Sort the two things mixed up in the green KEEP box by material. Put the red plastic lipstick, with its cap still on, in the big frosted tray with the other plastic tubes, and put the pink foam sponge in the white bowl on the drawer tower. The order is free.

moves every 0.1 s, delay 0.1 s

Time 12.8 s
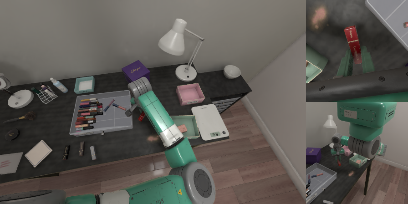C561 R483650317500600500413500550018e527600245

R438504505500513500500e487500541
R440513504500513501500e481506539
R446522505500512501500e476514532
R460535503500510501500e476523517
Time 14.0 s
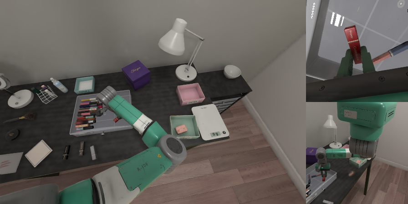C561 R451669319500600500429500570018e514610261

R500505500
R500510500
R500513500
R500512500
R500508500
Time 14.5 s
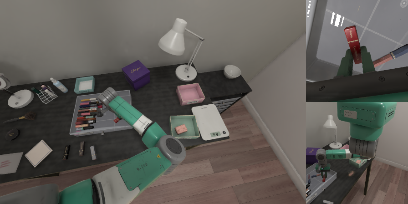C561 R451673319500600500429500570018e513612260

hold
R500501500
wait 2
R500501500500500500540
R500501500500500500540
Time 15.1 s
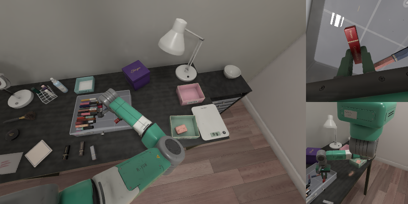C561 R451674319500600500429500570018e513612260

R500501500500500500539
hold
hold
hold
